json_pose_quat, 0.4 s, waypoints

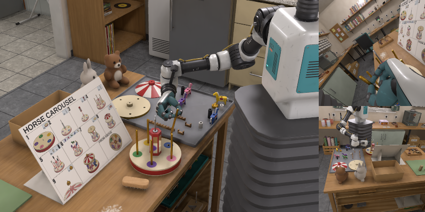R 316 -233 959, -43 85 -30, 89 46 4, 0, tips 18 36 106, 19 54 108, 6 44 65, -10 41 59, -22 41 53. Base. Camera 570 1076 1860, -12 -84 -54, -99 14 0
{"arm": {"position": [0.316, -0.233, 0.959], "rotation": [0.497, -0.409, -0.695, -0.321], "gripper": 0.000, "thumb": [0.018, 0.036, 0.106], "index": [0.019, 0.054, 0.108], "middle": [0.006, 0.044, 0.065], "ring": [-0.010, 0.041, 0.059], "little": [-0.022, 0.041, 0.053]}, "base": [0.000, 0.000, 0.000]}

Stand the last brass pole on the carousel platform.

{"arm": {"position": [0.343, -0.225, 0.951], "rotation": [0.580, -0.388, -0.612, -0.372], "thumb": [0.018, 0.038, 0.104], "index": [0.019, 0.050, 0.106], "little": [-0.021, 0.041, 0.053]}}
